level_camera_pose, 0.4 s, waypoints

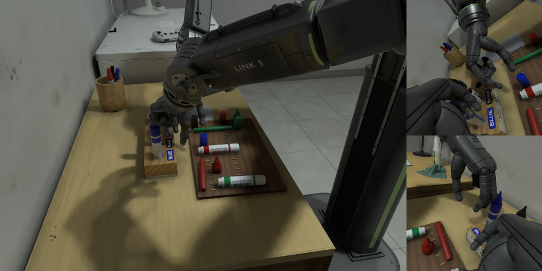R -26 361 611, 35 87 -34, -73 3 -69, 18, tips 13 18 104, 13 60 105, 5 36 62, -8 34 55, -18 33 50. L -58 330 522, -1 100 1, 52 2 -85, 31, tips 13 -17 104, 20 -61 105, 5 -61 106, -8 -34 55, -18 -33 50. Base. Camera 1195, -1 54 84, 100 1 0
R494590403535587466427503431018t500500500i500500500m500500500r500500500l500500500 L486582381499600501552502415031t500500500i500500500m500500500r500500500l500500500 B500500500

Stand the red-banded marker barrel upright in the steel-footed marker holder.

R503593401525597498481503402017l501500499 L486584380499600502555502416031i500499500l501500499
